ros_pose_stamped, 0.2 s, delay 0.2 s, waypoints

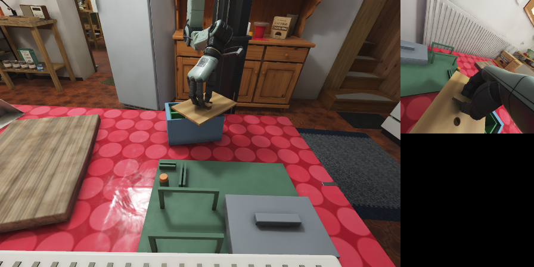R 245 357 206, 0 12 -99, 95 30 3, 14, tips 20 39 148, 31 72 150, 8 72 149, -14 51 67. Base. Camera 600 904 539, -43 -67 -60, -86 50 5
pose: {position: {x: 0.2451, y: 0.3566, z: 0.2057}, orientation: {x: -0.590, y: -0.806, z: -0.045, w: 0.036}}
gripper: {position: 0.0139}
thumb: {thumb_x: 0.0197, thumb_y: 0.0392, thumb_z: 0.1483}
index: {index_x: 0.0311, index_y: 0.0721, index_z: 0.1497}
middle: {middle_x: 0.0082, middle_y: 0.0723, middle_z: 0.1493}
ring: {ring_x: -0.0139, ring_y: 0.0514, ring_z: 0.0673}
base: {forward: 0.0000, left: 0.0000, turn_left: 0.000}

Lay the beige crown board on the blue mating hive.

pose: {position: {x: 0.2609, y: 0.2976, z: 0.1892}, orientation: {x: -0.759, y: -0.647, z: -0.058, w: 0.040}}
gripper: {position: 0.0008}
thumb: {thumb_x: 0.0227, thumb_y: 0.0667, thumb_z: 0.1371}
index: {index_x: 0.0286, index_y: 0.0576, index_z: 0.1446}
middle: {middle_x: 0.0072, middle_y: 0.0586, middle_z: 0.1432}
ring: {ring_x: -0.0138, ring_y: 0.0506, ring_z: 0.0678}
base: {forward: 0.0003, left: 0.0000, turn_left: -0.001}
